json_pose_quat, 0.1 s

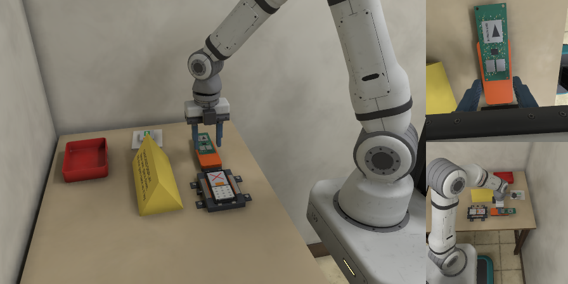R 383 -283 53, 0 0 -100, -100 1 0, 51. Base. Camera 556 569 558, -19 -85 -50, -98 22 -1
{"arm": {"position": [0.383, -0.283, 0.053], "rotation": [0.002, 0.703, -0.711, 0.001], "gripper": 0.051}, "base": [0.000, 0.000, 0.000]}

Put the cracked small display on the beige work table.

{"arm": {"position": [0.384, -0.225, 0.053], "rotation": [0.000, 0.703, -0.712, 0.000]}}
